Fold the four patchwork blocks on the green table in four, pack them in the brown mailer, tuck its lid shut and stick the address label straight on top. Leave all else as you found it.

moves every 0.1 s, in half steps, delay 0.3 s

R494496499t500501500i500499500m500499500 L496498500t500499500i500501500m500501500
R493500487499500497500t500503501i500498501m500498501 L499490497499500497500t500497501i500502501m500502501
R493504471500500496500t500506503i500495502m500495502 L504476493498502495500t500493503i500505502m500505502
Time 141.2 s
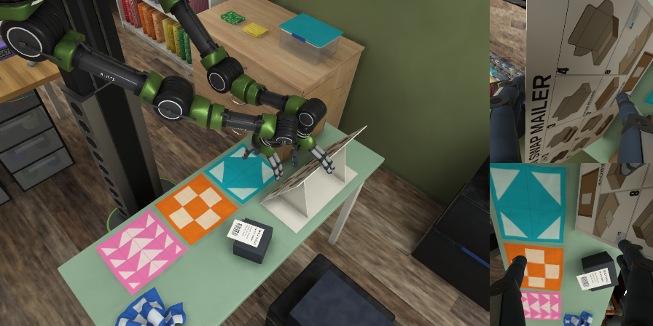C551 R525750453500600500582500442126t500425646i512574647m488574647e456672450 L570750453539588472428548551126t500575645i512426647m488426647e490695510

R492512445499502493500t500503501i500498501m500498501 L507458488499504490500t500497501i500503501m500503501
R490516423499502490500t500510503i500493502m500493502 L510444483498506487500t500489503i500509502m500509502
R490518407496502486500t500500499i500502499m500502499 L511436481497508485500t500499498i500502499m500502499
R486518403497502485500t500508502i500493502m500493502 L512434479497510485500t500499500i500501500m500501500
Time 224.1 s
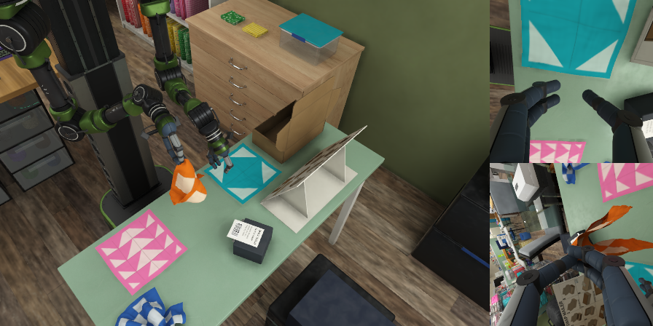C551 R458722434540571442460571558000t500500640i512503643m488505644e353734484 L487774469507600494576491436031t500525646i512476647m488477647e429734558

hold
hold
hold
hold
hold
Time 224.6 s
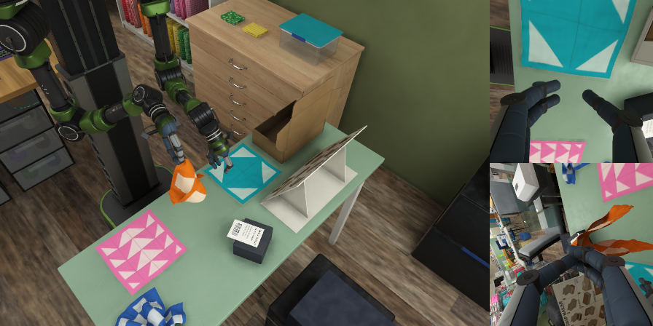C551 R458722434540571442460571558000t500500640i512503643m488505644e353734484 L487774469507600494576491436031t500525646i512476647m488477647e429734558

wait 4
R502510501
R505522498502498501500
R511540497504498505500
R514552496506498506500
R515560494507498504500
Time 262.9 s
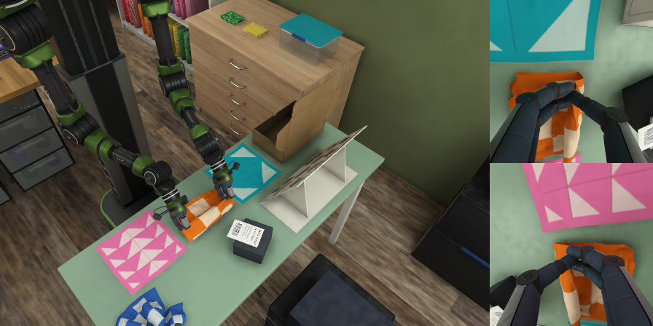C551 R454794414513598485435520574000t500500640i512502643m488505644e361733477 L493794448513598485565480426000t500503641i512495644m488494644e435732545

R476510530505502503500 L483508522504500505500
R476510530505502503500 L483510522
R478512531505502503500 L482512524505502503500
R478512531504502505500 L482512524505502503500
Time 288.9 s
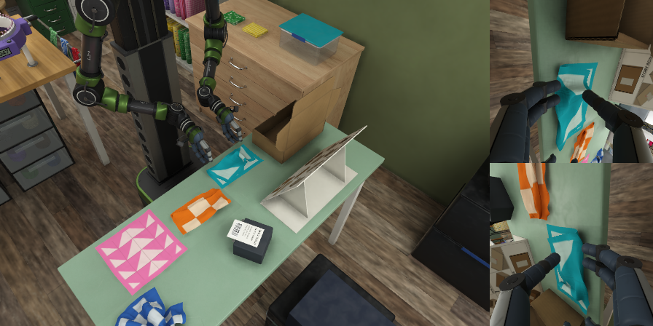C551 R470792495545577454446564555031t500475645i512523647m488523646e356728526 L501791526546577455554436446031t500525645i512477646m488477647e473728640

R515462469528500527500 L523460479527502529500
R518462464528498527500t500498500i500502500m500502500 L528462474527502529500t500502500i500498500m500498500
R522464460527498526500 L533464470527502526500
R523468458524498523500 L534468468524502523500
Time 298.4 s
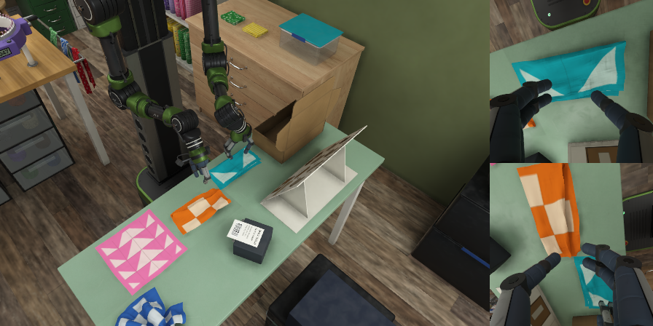C551 R469774457506599492444510582031t500476646i512523647m488523646e390734529 L503786499490599494589511544056t500537645i512464647m488464647e475730579

R481484489497508498500 L487512495499470502500t500501500
R484486491496506500500 L489512496499476502500
hold
hold
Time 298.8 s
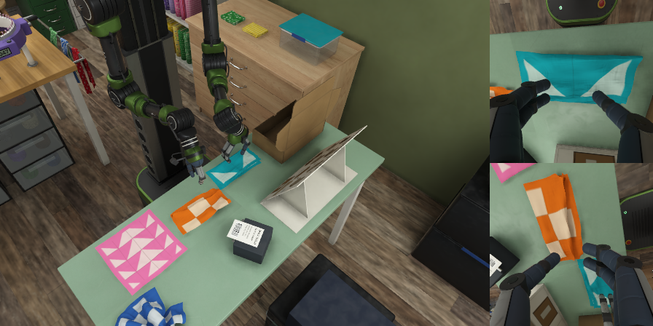C551 R466770454506599490449512585032t500475646i512524647m488524647e389734530 L500789497490599492578513562060t500539645i512462647m488462647e475729576

hold
hold
hold
hold
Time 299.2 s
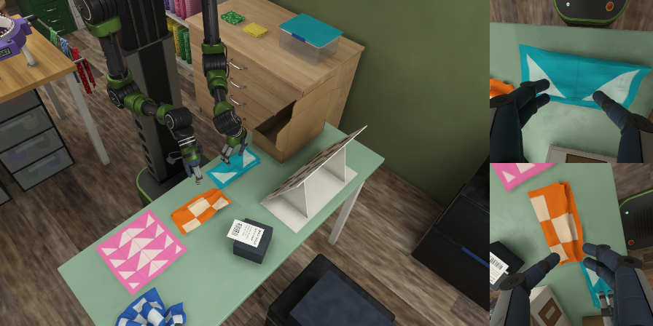C551 R464769453506599488451514586032t500475646i512524647m488524647e388734531 L499790497490599491571513569061t500540645i512461647m488462647e475729575

hold
R501498503
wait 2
L503512499506500494500
L506526497510502490500
L508536493515502485500
L507542495516502484500
L505544496511502488500
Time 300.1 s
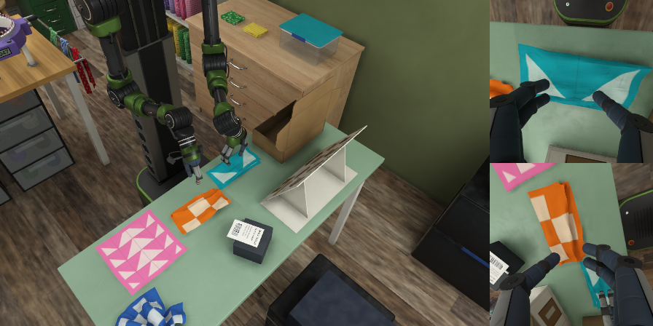C551 R464769453506599488451514586032t500475646i512524647m488524647e388734531 L499791497492599492571512570061t500540645i512461647m488462647e476729574

L500542500507502492500
L499530502
hold
hold
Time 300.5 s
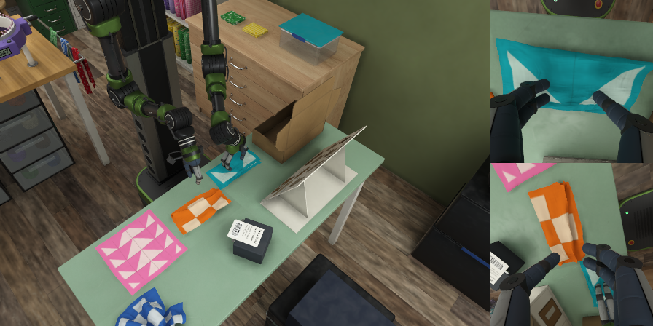C551 R464769453506599488451514586032t500475646i512524647m488524647e388734531 L500798495499600500572501569061t500540645i512461647m488462647e475726568

hold
hold
hold
L501502503
hold
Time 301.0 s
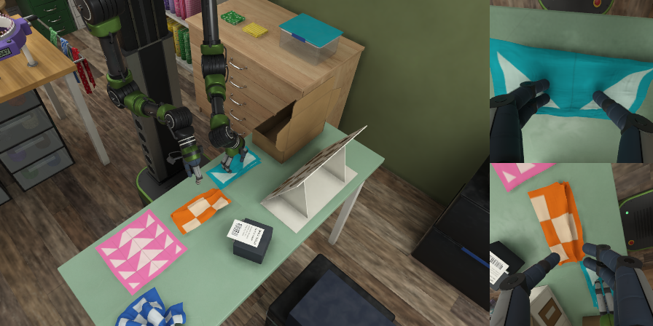C551 R464769453506599488451514586032t500475646i512524647m488524647e388734531 L500801496500600500572500569061t500540645i512461647m488462647e475726567

hold
L499502502
L499502502
L499502502
L499502502
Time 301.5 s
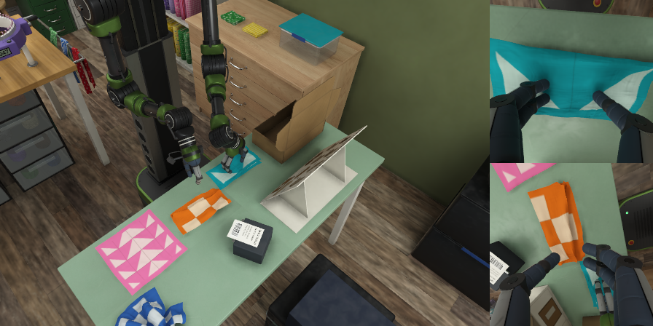C551 R464769453506599488451514586032t500475646i512524647m488524647e388734531 L500802496500600500572500569061t500540645i512461647m488462647e475726567

L499502502
hold
L499504502t500499500i500501500m500501500
Lt500496500i500503500m500503500
Lt500497500i500503500
L501502503t500493500i500505500m500505500
Lt500487498i500511499m500511499
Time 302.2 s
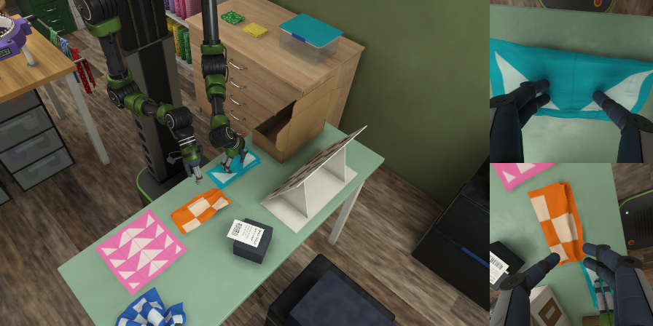C551 R464769453506599488451514586032t500475646i512524647m488524647e388734531 L500802496500600500573500569061t500540645i512461646m488462646e475726566

Lt500485497i500513498m500513498
hold
L500502504t500495500i500507500m500507500
Lt500500501i500503501m500503501
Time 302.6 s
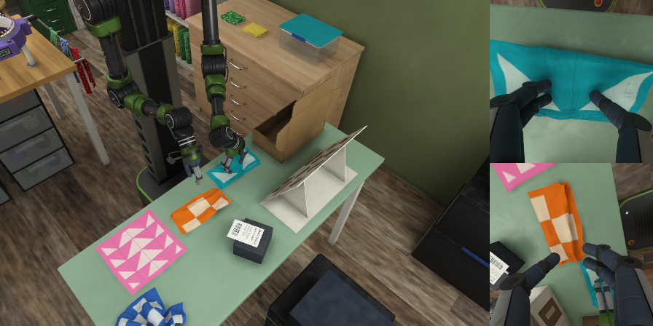C551 R464769453506599488451514586032t500475646i512524647m488524647e388734531 L500802495500600500573500569049t500532645i512466646m488466646e475725566

L499502502
Lt500501501
L501504503t500501501
Lt500501501i500500501m500500501
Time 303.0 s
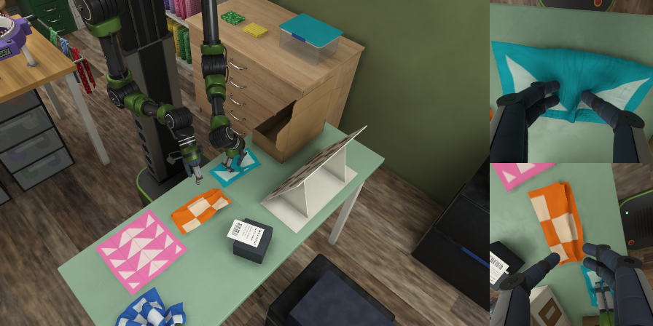C551 R464769453506599488451514586032t500475646i512524647m488524647e388734531 L500802495500600500573500569029t500522644i512476645m488476645e475725566

Lt500503501i500498501m500498501
Lt500507501i500495501m500494501
L500504504t500509501i500492501m500492501
Lt500509501i500492501m500491501
Lt500508501i500492501m500492501
Lt500507501i500493501m500493501
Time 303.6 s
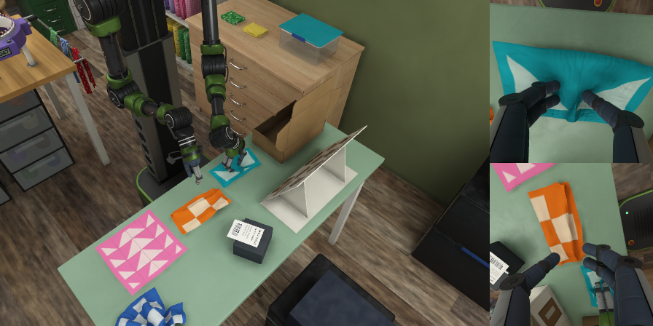C551 R464769453506599488451514586032t500475646i512524647m488524647e388734530 L500802495500600500573500569031t500524645i512476646m488476646e475725566

Li500494501m500493501
L498502503t500501500i500498500m500498500
Lt500494499i500504500m500504500
L500504504t500488498i500509499m500509499
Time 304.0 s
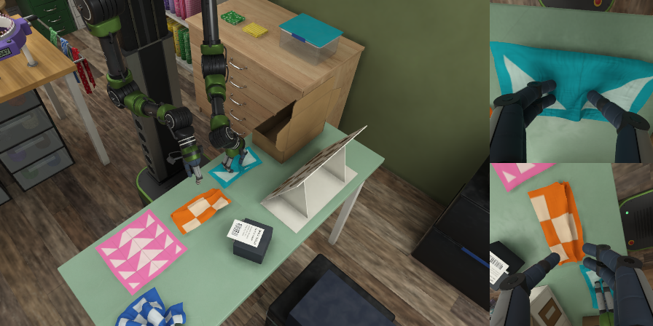C551 R464769453506599488451514586032t500475646i512524647m488524647e388734530 L500802495500600500572500569045t500532645i512470646m488470646e475725566

Lt500483496i500513498m500513498
Lt500486496i500512497m500512497
Lt500493499i500508499m500508499
Lt500499501i500503500m500503500
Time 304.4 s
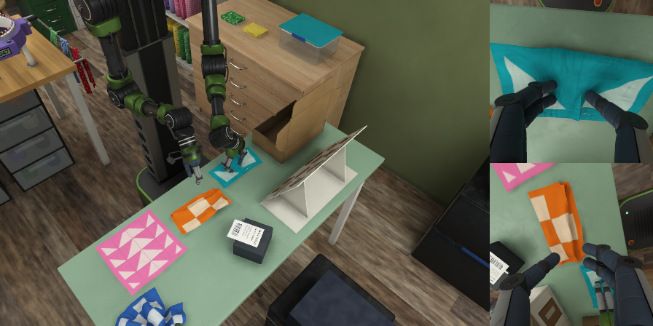C551 R464769453506599488451514586032t500475646i512524647m488524647e388734530 L500802495500600500573500569035t500526644i512474646m488473646e475725566

L499502502t500502502i500500501m500500501
Lt500503502i500499501m500500501
Lm500499502
Lt500503501i500498501
Lt500504501i500497501m500497501
Lt500507502i500494502m500494502
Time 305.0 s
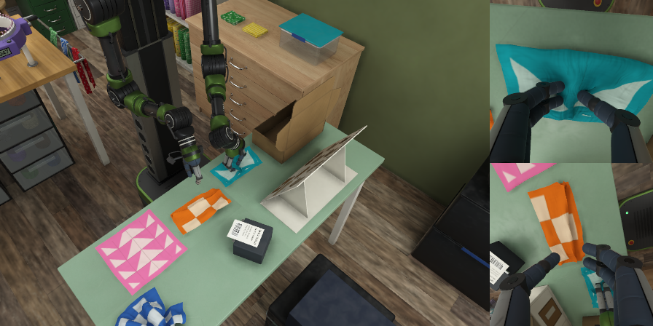C551 R464769453506599488451514586032t500475646i512524647m488524647e388734531 L500803496500600500572500569018t500517643i512482645m488482645e475725566

Lt500508502i500492502m500491502
Lt500508502
Lt500508501i500492501m500491501
L501504503t500508501i500493501m500492501
Lt500507501i500493501m500492501
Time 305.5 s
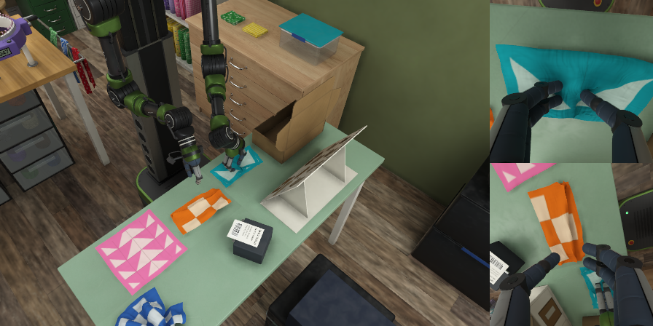C551 R464769453506599488451514586032t500475646i512524647m488524647e388734530 L500802496500600500572500569026t500522645i512479646m488479646e475725566

Lt500503501i500497501m500497501
L499504502t500495499i500503500m500504500
L499502502t500487497i500510498m500510498
Lt500480493i500515496m500515496
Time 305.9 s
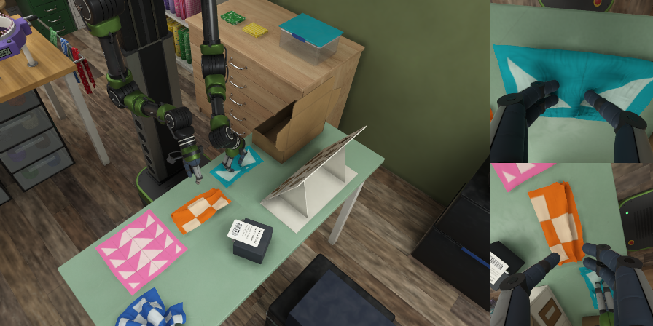C551 R464769453506599488451514586032t500475646i512524647m488524647e388734530 L500802496500600500572500569037t500528645i512474646m488474646e475725566

Lt500481493i500515495m500515495
L498502503t500490497i500509498m500510498
Lt500499502i500503501m500503501
L498502503t500505504i500498502m500499502
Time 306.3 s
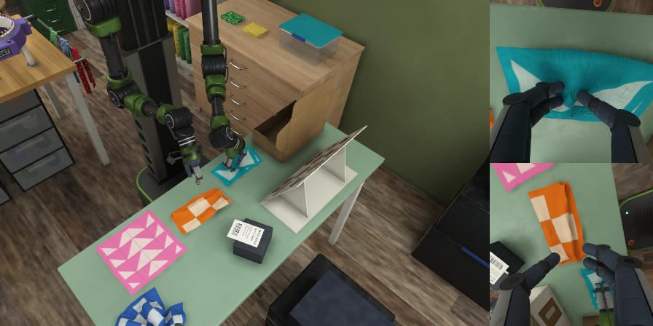C551 R464769453506599488451514586032t500475646i512524647m488524647e388734530 L500803495500600500572500569011t500513641i512485644m488485644e475725566

Lt500505504i500497502m500498502
Lt500504503i500498502m500498502
L501504503t500504502i500497502m500497502
hold
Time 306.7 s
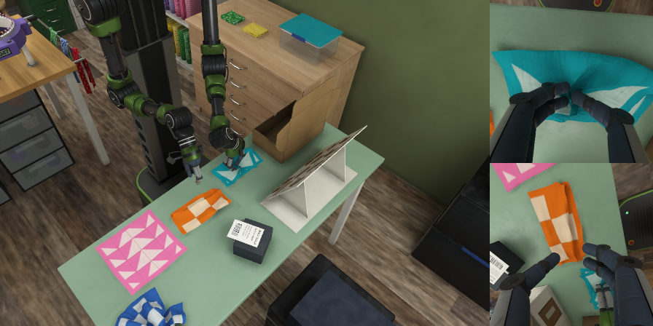C551 R464769453506599488451514586032t500475646i512524647m488524647e388734531 L500803496500600500573500569003t500510642i512489644m488490643e475725566

L501504503m500497502
Lt500505502i500496502m500495502
Lt500508502i500493502m500492502
Lt500509502i500491502m500490502
Lt500509502i500490502m500490502
L499504502t500509502i500491502m500491502
Lt500509502i500491502m500491502
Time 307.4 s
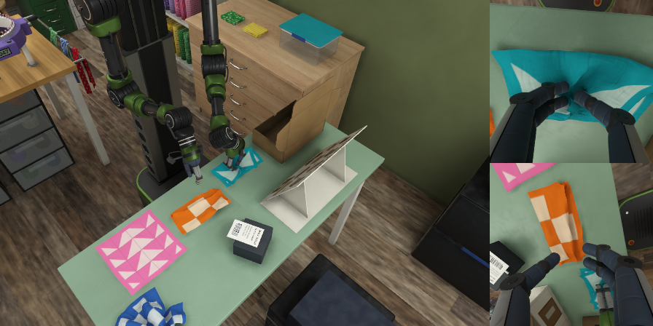C551 R464769453506599488451514586032t500475646i512524647m488524647e388734530 L500803496500600500573500569008t500513644i512488645m488488645e475725566

Lt500509502i500492502m500492502
L500504504t500504502i500496502m500495502
Lt500496499i500503500m500502500
L500504504t500488496i500509498m500509498
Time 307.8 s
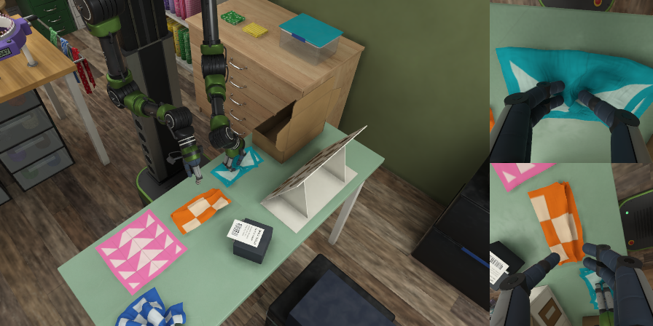C551 R464769453506599488451514586032t500475646i512524647m488524647e388734530 L500802495500600500572500569020t500519644i512482645m488482645e475725566

L500504504t500482493i500514496m500514496
Lt500483493i500514496m500514496
Lt500490496
Lt500499501i500503500m500503500
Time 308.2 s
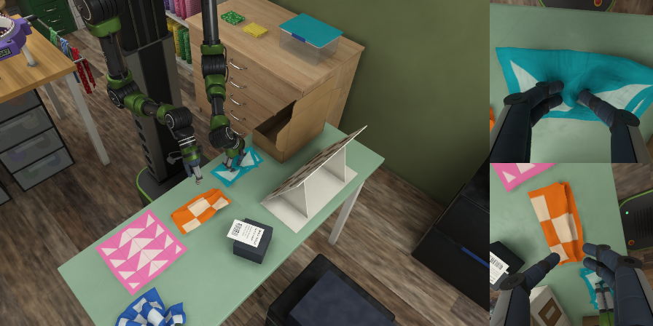C551 R464769453506599488451514586032t500475646i512524647m488524647e388734530 L500802495500600500573500569017t500517644i512483645m488482645e475725566

L499502502t500502503i500500501m500500501
Lt500504503i500498501m500499501
Lt500504503i500498502m500498502
Lt500504503i500497502
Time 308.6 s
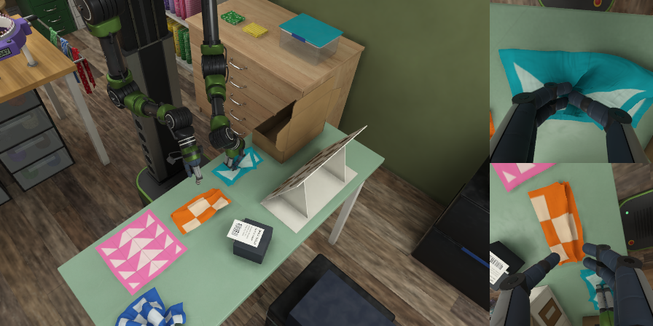C551 R464769453506599488451514586032t500475646i512524647m488524647e388734531 L500803496500600500572500569000t500505640i512493643m488492643e475725566

Lt500504502i500497502m500497502
L501504503
Lt500504502i500496502m500496502
Lt500506502i500494502m500494502
Lt500507502i500493502m500493502
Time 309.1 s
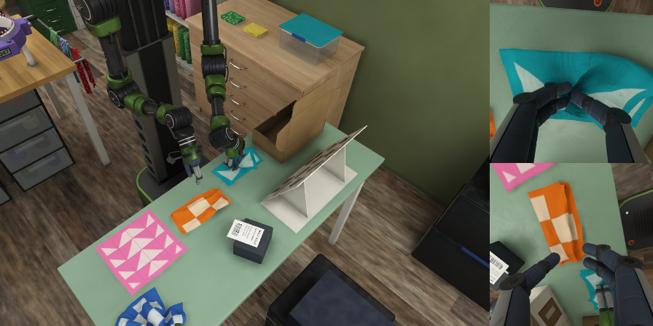C551 R464769453506599488451514586032t500475646i512524647m488524647e388734531 L500803495500600500572500569000t500508643i512492644m488492644e475725566

Lt500508502i500493502m500493502
L500504504t500508502i500493502m500493502
L500502504t500506502i500495502
Lt500504502m500496502
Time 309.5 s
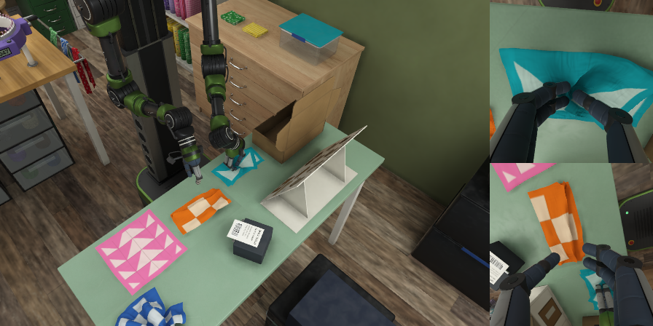C551 R464769453506599488451514586032t500475646i512524647m488524647e388734530 L500802495500600500572500569004t500511644i512490645m488490645e475725566

L500504504t500498500i500501500m500501500
Lt500493497i500505498m500506498
Lt500488495i500509497m500510497
L499502502t500484492i500513495m500513495
L499500502t500486493i500511496m500511496
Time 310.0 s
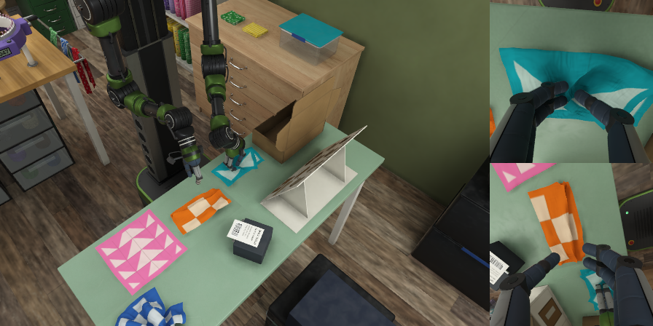C551 R464769453506599488451514586032t500475646i512524647m488524647e388734530 L500802495500600500572500569008t500513644i512488645m488488645e475725566

L499502502t500487493i500511495m500512495
hold
Li500510496
L501504503t500487494
Lt500488494m500511496
Lt500487493m500511495
Lt500486493i500511495m500512495
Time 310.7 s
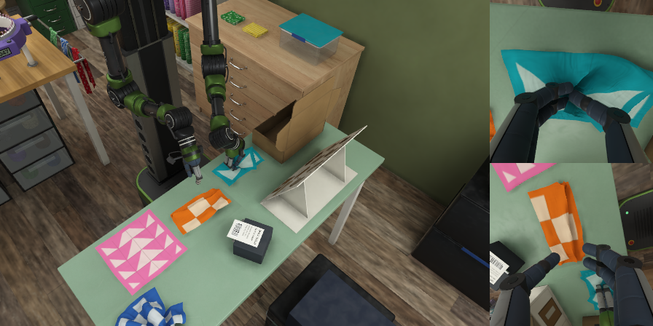C551 R464769453506599488451514586032t500475646i512524647m488524647e388734531 L500803495500600500573500569000t500505642i512494644m488493644e475725566

hold
L501502503
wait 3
L500496504497500501500
L500488504496500503500
L500478504495500504500
L501468503494500506500i500511495
L501462503494500506500m500513494
L501462503492500507500
